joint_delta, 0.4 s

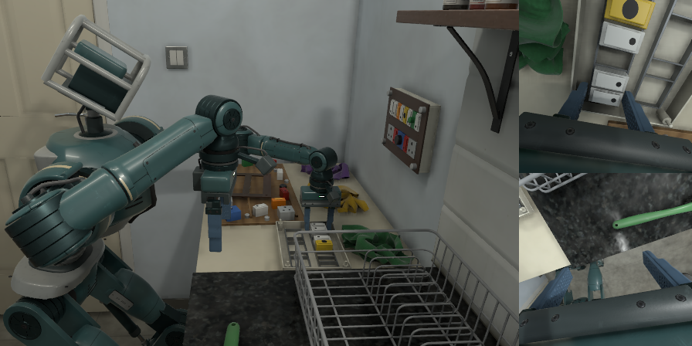R joints 130 61 -98 104 -63 111 -133, 382 -298 248, 0 0 -100, 0 -100 0, 110. L joints 89 17 -87 54 88 -92 -47, 602 136 31, 0 0 -100, -100 -10 0, 54. Torso joints 258. Base. Camera 488 -971 617, -5 93 -36, 100 6 2

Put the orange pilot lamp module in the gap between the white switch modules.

R500500500501500500500500 L513499501499507489500500 B500500500
